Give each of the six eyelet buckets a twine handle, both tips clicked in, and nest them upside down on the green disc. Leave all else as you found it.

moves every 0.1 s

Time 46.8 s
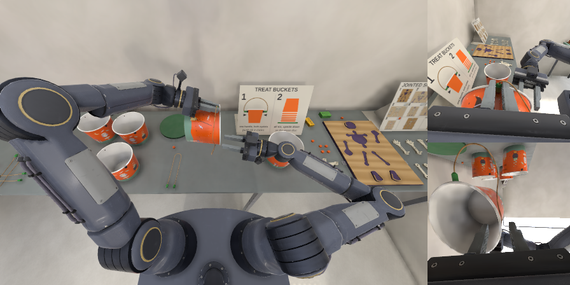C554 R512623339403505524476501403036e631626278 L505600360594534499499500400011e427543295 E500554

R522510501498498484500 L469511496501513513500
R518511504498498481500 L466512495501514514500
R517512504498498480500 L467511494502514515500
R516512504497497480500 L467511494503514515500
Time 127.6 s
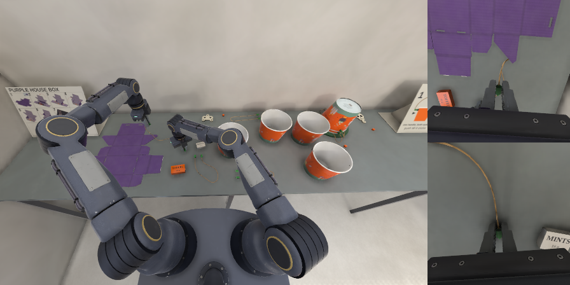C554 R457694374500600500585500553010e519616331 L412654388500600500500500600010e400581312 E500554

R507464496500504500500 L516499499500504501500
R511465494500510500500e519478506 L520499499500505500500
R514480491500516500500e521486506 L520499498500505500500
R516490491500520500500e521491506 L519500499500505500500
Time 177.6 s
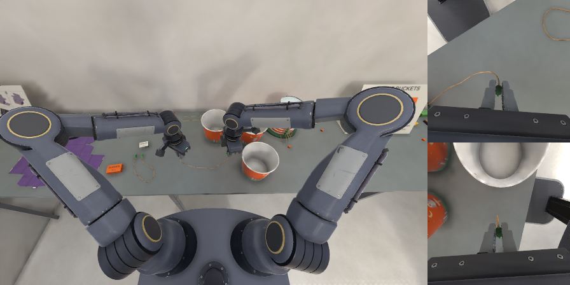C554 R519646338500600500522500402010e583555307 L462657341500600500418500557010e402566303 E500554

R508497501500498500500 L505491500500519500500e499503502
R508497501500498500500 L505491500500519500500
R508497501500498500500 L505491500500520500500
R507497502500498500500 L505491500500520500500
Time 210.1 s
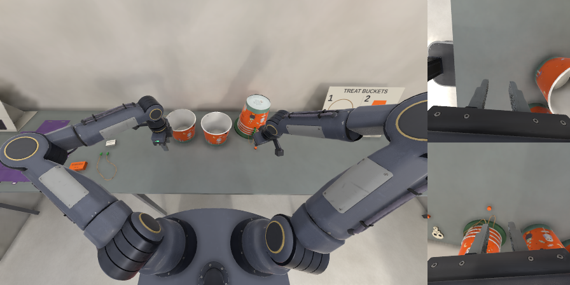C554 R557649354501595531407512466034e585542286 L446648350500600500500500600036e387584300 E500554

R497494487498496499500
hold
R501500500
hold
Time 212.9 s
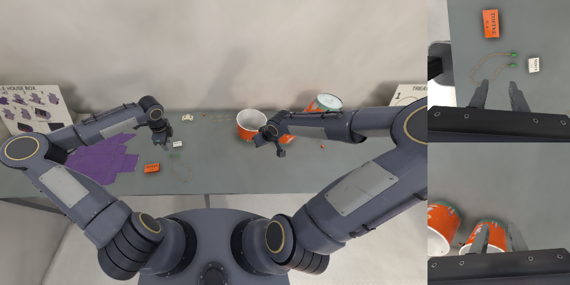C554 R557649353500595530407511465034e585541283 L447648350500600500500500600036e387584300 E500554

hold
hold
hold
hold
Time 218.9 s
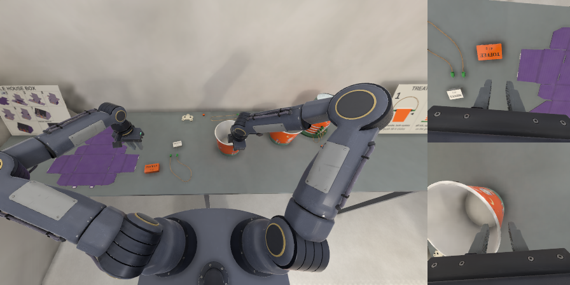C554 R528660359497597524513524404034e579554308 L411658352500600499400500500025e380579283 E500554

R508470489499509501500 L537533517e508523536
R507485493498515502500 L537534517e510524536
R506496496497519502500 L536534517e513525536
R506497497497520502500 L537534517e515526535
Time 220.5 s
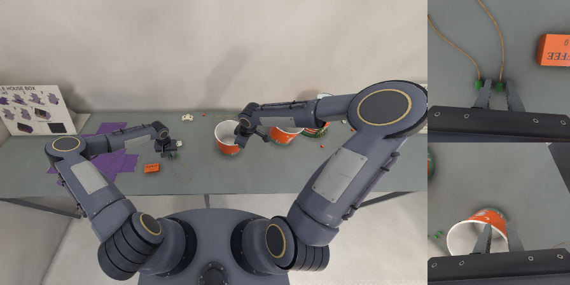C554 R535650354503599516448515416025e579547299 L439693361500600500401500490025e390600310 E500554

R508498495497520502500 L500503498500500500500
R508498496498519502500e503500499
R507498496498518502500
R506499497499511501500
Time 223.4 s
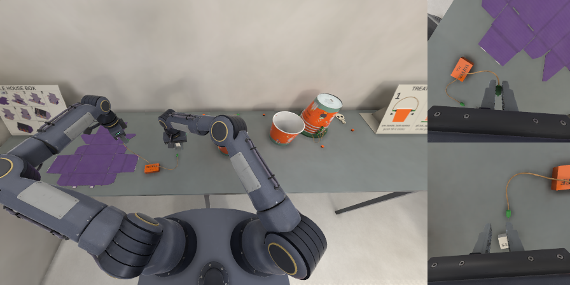C554 R452680366501600500401501488025e513589324 L391654361501600500438500578010e378585284 E500554

R479528503500506501500
hold
hold
hold
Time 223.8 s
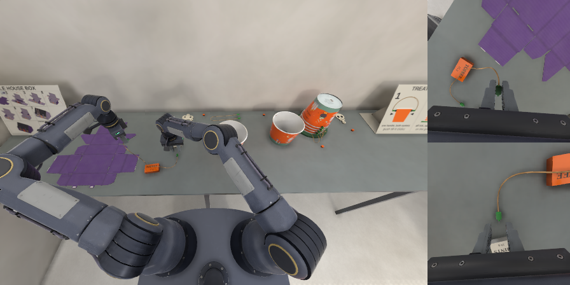C554 R448685367500600500400500492025e507598323 L392654361500600500437500578010e378585284 E500554

hold
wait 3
R501498500
hold
R501499499
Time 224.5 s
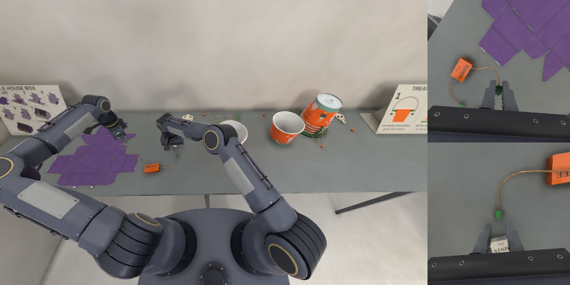C554 R448684367500600500400500491025e507598323 L392654361500600500437500578010e378585284 E500554

hold
R502505495
R502514489500501501500
R502521486
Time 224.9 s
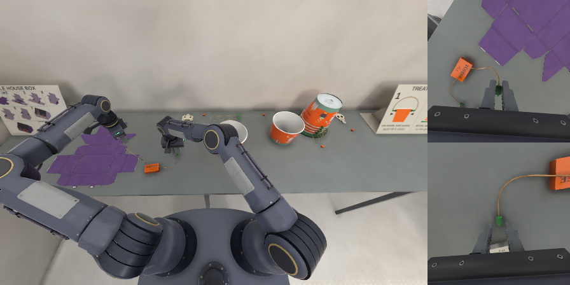C554 R448687365500600500400500492025e508598323 L392654361500600500437500578010e378585284 E500554

R501520489500501500500
R501514494
R501506497
hold
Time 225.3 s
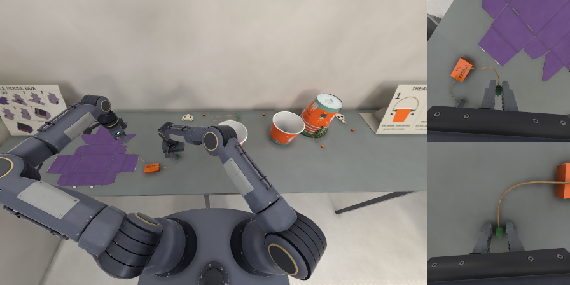C554 R448694362500600500400500493025e507600323 L392654361500600500437500578010e378585284 E500554

hold
R501499499500500500475
hold
hold
hold
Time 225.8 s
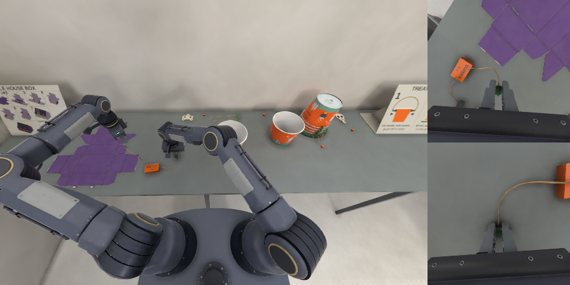C554 R448694362500600500400500493011e507600323 L392654361500600500437500578010e378585284 E500554

hold
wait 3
R504477499501499500500 L517500500500504500500
R510455498501496500500 L534500502500507500500
R523445498500490501500e529456504 L544500503500509500500e506502515
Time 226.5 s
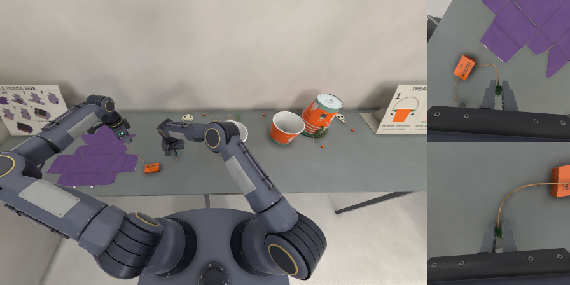C554 R450685362500600501400500491010e510592323 L398654361500600500441500581010e380584286 E500554

R535453496499484500500e539459506 L543500503500509500500e506504516
R541457496499480500500 L542501503500509500500e507504517
R542457495500479500500 L542500502500508500500e509502518
R544457495500479499500 L542500502500508500500e510503519
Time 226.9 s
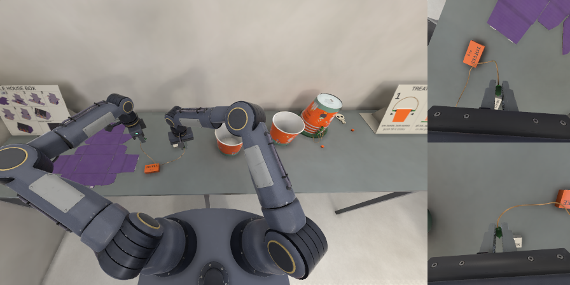C554 R464667361499600500406499466010e527575324 L415655363500600500452500588010e382585292 E500554

R544459495500480499500 L542500502500509500500e511503520
R546467495499480499500 L542500503500509500500e513503521
R550474495499480500500 L543501503500509499500e514504522
R554484495499480500500 L542500503500509500500e515504522
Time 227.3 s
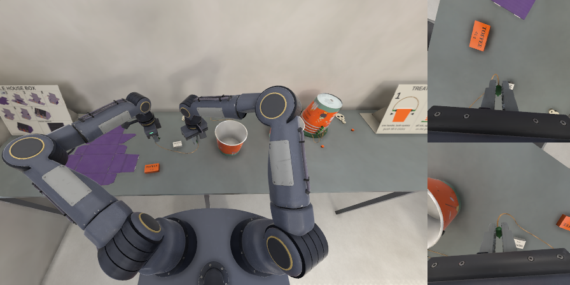C554 R483653359500600500420500440010e545563321 L431655364500600500463500593010e387586301 E500554

R558491495500479500500 L542500502501508500500e517504523
R559497494500479500500 L542501502501508500500e518505523
R560499494500480500500 L542501503500509500500e520505523
R559500493500480499500 L542500503500509500500e522506524
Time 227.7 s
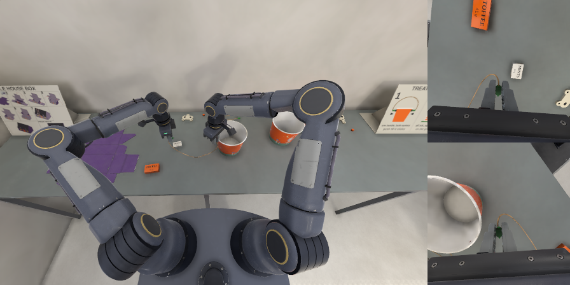C554 R506651357499600500440500420010e564558316 L448656366500600500475500597010e394588310 E500554

R561501494500480499500 L543500503500509500500
R560501494500480500500 L542500503500508499500
R559503494500480500500 L541501502500508499500
R558504494500480500500 L541501502501509500500e527507521
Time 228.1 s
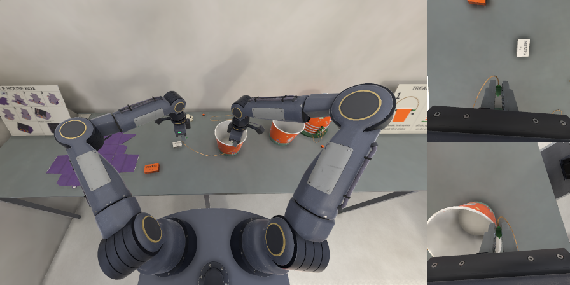C554 R530652355499600500466500406010e581555308 L465656367500600500487501599010e404589319 E500554

R557504495500480499500 L541500503501509500500e529508521
R553505501500482499500 L542501503500509500500e531507520
R543507509500485500500 L541500503500508500500e532506518
R527509524500491500500 L541501503500509500500e534506517
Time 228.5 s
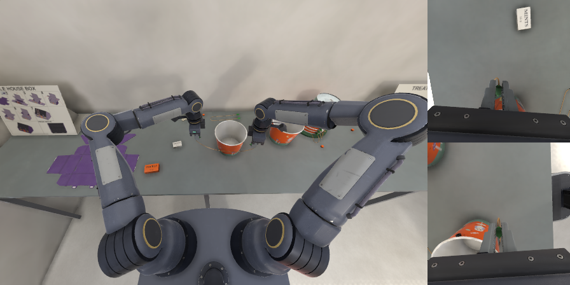C554 R552654356499600500490500400010e592556301 L482657369500600500499500600010e416592327 E500554

R512509533 L537501502501508500500e531506514
R503506526 L524500501501505500500
R500502510
L500499499500500499500
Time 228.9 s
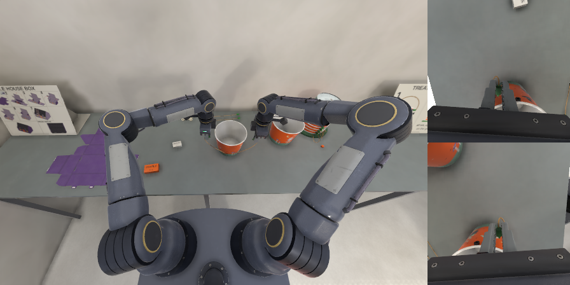C554 R555657365500600500493500400010e592562306 L492657369499600500507500600010e424593330 E500554

hold
hold
L500499499
R498499499
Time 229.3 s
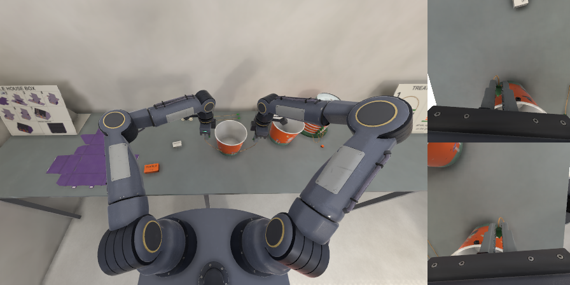C554 R555657365500600500493500400010e592561307 L492657370500600500507500600010e424593331 E500554

R498499499
hold
hold
hold
R500503512500499500500 L501503510500499500500
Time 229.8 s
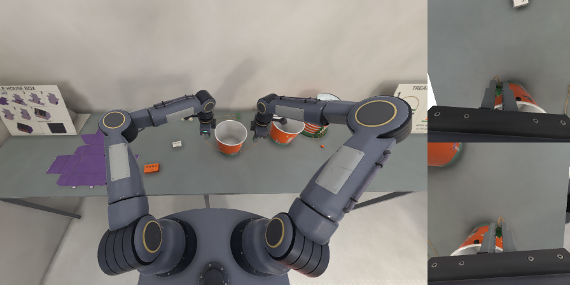C554 R554657366500600500493500400010e592561307 L493657370500600500507500600010e424593331 E500554

R500506525500497500500 L502507520500497500500
R500508532500496500500 L504509525500496500500
R499508529500497500500 L504508522
R496506518500498499500 L506505512501498500500
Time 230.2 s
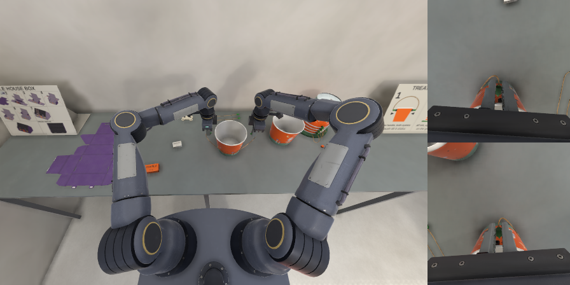C554 R554661378499600499498499400010e589569314 L494661379500600500502500600010e430596333 E500554

R493505508 L506504504
R494502501 L504502500
R497500499501500500500
L500499499
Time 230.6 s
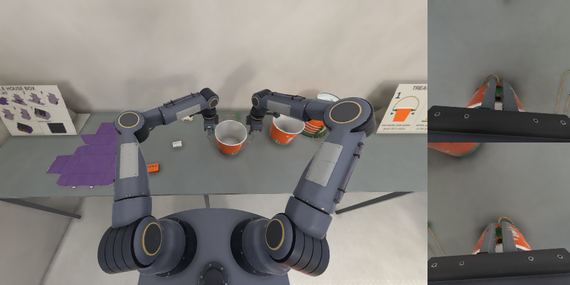C554 R552662379500600500498500400010e588571317 L496662380500600500502500600010e433597334 E500554

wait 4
L499499499
hold
hold
hold
R497499499 L502499499
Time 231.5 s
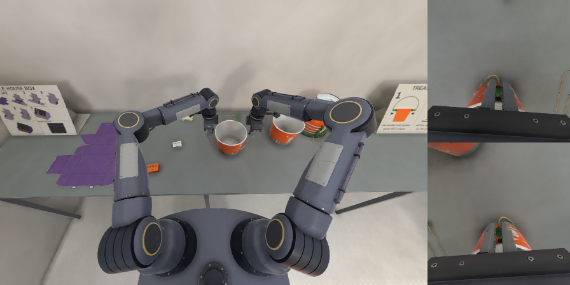C554 R552662379500600500498500400010e588570317 L496661380500600500502500600010e432597333 E500554

R495499498 L504499500
R494499498 L505499500
R496499498 L504499499
R497499499 L503499498
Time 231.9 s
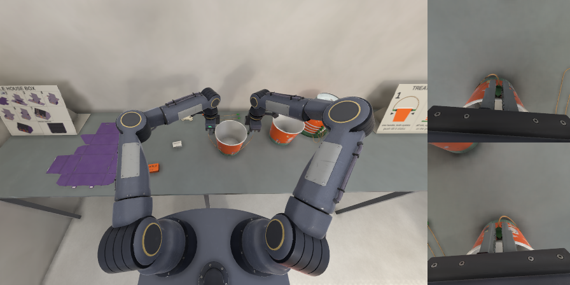C554 R551662379500600500498500400010e587570317 L498661380500600500501500600010e434597334 E500554

R497499499
R497500499 L501500499
L502501499
R497501499 L502502499
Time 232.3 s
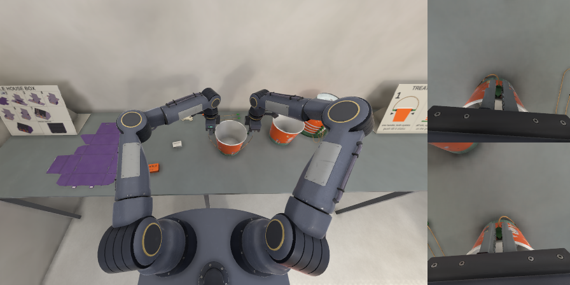C554 R551662379501600500498500400010e587570317 L498662380499600500501500600010e434597334 E500554

R497501499
R497502499 L502501498
L502501498
R496501499
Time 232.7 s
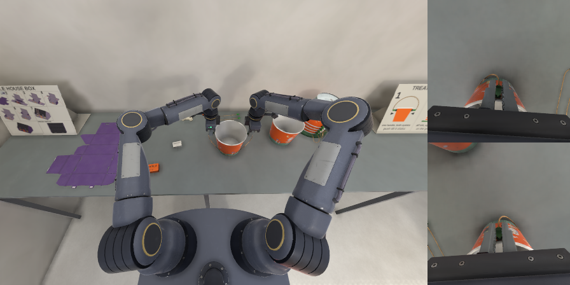C554 R550662379501600500498500400010e586571317 L498662380499600500501500600010e434597334 E500554

L503500499
R495500499 L504499499
R494499499 L505499498e504504502
R492499499 L507499498e504506502
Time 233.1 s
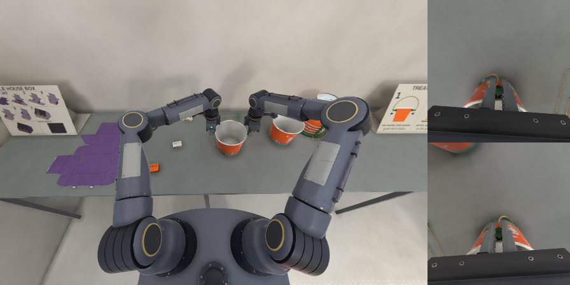C554 R550663379501600500498500400010e586571318 L498662380499600500501500600010e435597334 E500554

R491499499 L508499498
R490499499 L508499498
R490499499 L509499498
R491499499 L508499498
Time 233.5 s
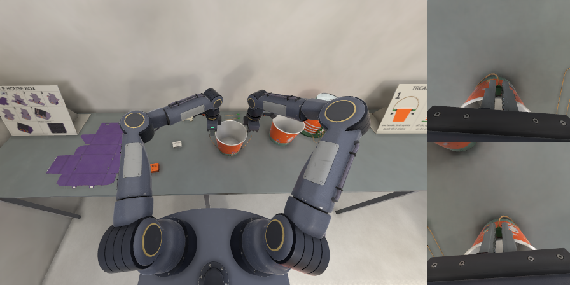C554 R549663379502600500498500400010e585571318 L499663380498600500501500600010e436598335 E500554

R490499499 L508499498
L508499498500501498500
hold
R494499499 L504499498
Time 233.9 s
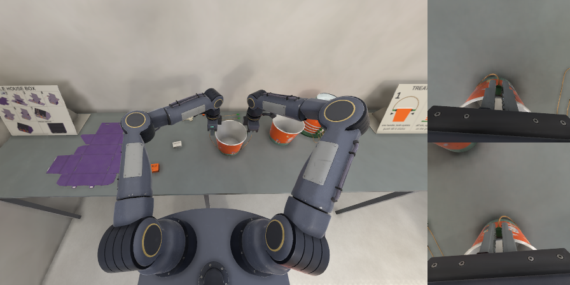C554 R549663379503600500498500400010e585571318 L499662381497600500501500600010e437598335 E500554

R498499498 L501499497
R500499498 L498499498
R502499498 L497499498
L497499499
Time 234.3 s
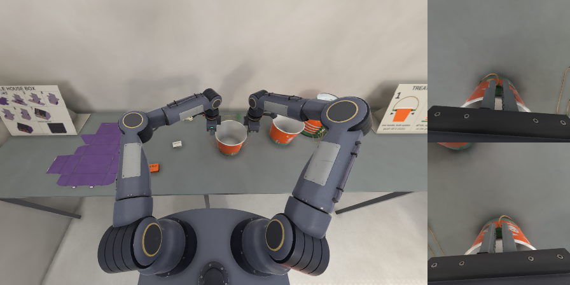C554 R549662379500600500499500400010e586571318 L499662380500600500502500600010e435598334 E500554

R503500499500500500500
hold
hold
R502499499500500499516 L497500499500500501520
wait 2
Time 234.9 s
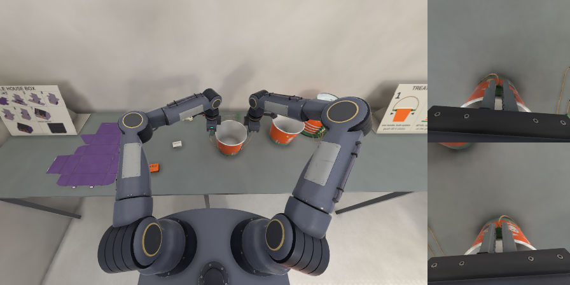C554 R549662379499600500499500400010e586571318 L499662380500600500502500600010e435598334 E500554

hold
hold
hold
hold
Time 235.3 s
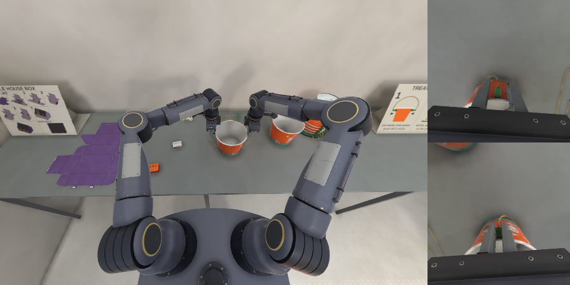C554 R550663379500600500499500400011e586571318 L498662380500600500502500600030e435598334 E500554

hold
hold
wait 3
R501496499 L499497499
R507478498e506494493 L498486499
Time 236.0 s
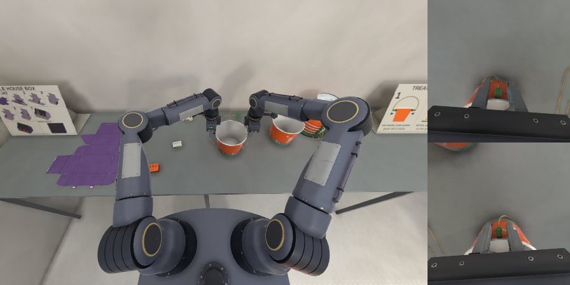C554 R550662379500600500499500400026e586570317 L498662380500600500502500600030e435598334 E500554

R513461498500501501500 L498473498500500500510
R510462496499507502500 L504469492502500499500
R504474496497513504500 L512473486504500499500
R498485496496516506500 L523486477507500500500e504490498
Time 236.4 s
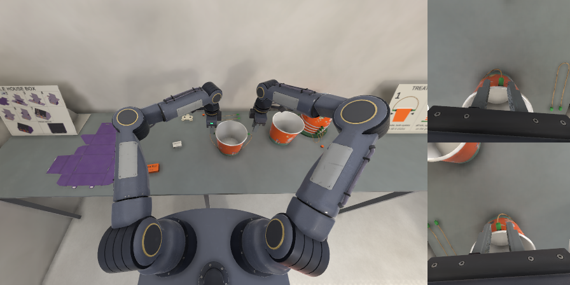C554 R554649378497600498490498401026e589566312 L500652378500600503502497600030e434591333 E500554

R498488496496518507500 L533496471509500500500e510493500
R497489495496519507500 L537502467510500500500e515494501
R496489495496519507500 L537502466510500500500e519493501
R495489496496519507500 L537503466509500500500
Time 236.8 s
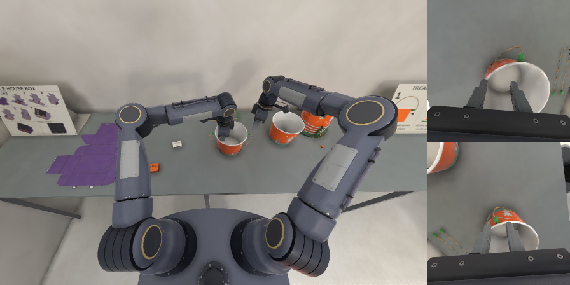C554 R552645377486599495465490407026e591564310 L514651365500599516502484599040e439588333 E500554

R495490496496518506500 L535503468509500499500
R497493497498511504500 L521501480
L507500491
L499500499500500500500
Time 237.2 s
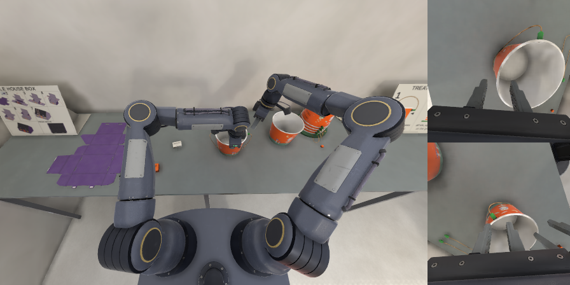C554 R551642376479598495450485414026e591563309 L524652357500597524502476597040e446586333 E500554

R498500499500500500500
R499499499 L499499499
R499498499500501500500 L500501499
R498495498498507502500 L501512501
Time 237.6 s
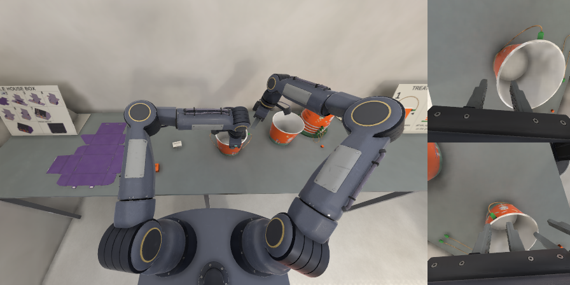C554 R551642376479598495450485415026e591563309 L524653357500597524502476597040e446586333 E500554

R496492496497514505500 L502524504
R496489496496518507500 L502529505e505520506
R495489496496519507500 L501527505500500500460
R494489497496519507500 L499516503
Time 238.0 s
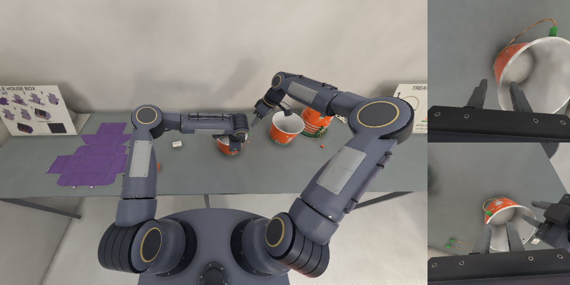C554 R550638375470595495434476429026e593562306 L525664359500597524502476597040e448592335 E500554

R494489496496519507500 L499505501
R495489495496518506500
R496489496496517506500
R497493497497511504500
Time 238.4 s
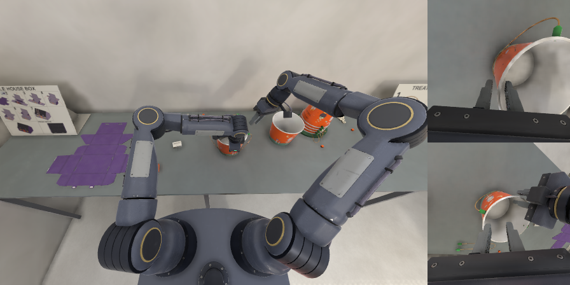C554 R548634374460592499420465450026e594559302 L525665360500597524502476597015e448593335 E500554

hold
R499499499
hold
hold
R499499499
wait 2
